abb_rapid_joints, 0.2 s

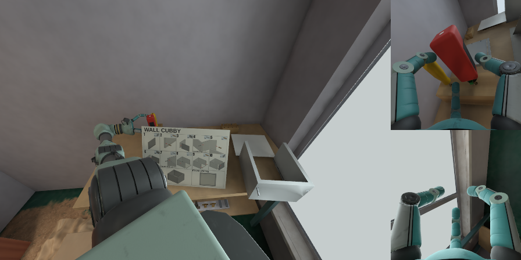R joints 31 50 -113 126 40 -140 44, 251 -345 724, 53 -50 -68, -14 75 -65, 50, tips 0 -33 147, 28 16 147, -29 17 146. L joints -17 53 86 32 145 -123 39, 209 760 961, 98 -18 -12, -18 -98 4, 80, tips 0 48 147, 42 -24 146, -41 -24 146. Torso joints 406. Base. Head 55 40. Camera 72 72 1451, 44 63 -64, 82 -58 0
T_ROB_R: MoveAbsJ [31.0,50.1,-112.6,126.0,40.5,-140.4,44.3], vmax, fine, tool0;
T_ROB_R: g_MoveTo 49.7;
T_ROB_R: Set_thumb [0.0,-32.7,146.6];
T_ROB_R: Set_index [28.3,16.3,146.6];
T_ROB_R: Set_middle [-28.8,16.6,146.3];
T_ROB_L: MoveAbsJ [-17.1,53.2,86.2,32.5,145.3,-123.4,39.1], vmax, fine, tool0;
T_ROB_L: g_MoveTo 79.7;
T_ROB_L: Set_thumb [0.0,47.7,146.6];
T_ROB_L: Set_index [41.8,-24.1,146.3];
T_ROB_L: Set_middle [-41.0,-24.0,146.3];
Set_torso [405.5];
Set_base [0.0,0.0,0.0];
Set_head [54.7,39.6];

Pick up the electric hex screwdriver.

T_ROB_R: MoveAbsJ [31.0,50.1,-112.5,126.1,40.5,-140.5,44.4], vmax, fine, tool0;
T_ROB_R: g_MoveTo 50.0;
T_ROB_R: Set_thumb [0.0,-32.7,147.2];
T_ROB_R: Set_index [28.2,16.7,146.4];
T_ROB_R: Set_middle [-28.5,17.0,146.4];
T_ROB_L: MoveAbsJ [-14.6,51.9,84.6,35.8,142.8,-121.0,39.6], vmax, fine, tool0;
T_ROB_L: g_MoveTo 80.1;
T_ROB_L: Set_thumb [0.0,48.4,146.8];
T_ROB_L: Set_index [42.1,-24.3,146.3];
T_ROB_L: Set_middle [-41.2,-24.3,146.4];
Set_base [0.0,0.1,0.0];
Set_head [54.6,39.6];
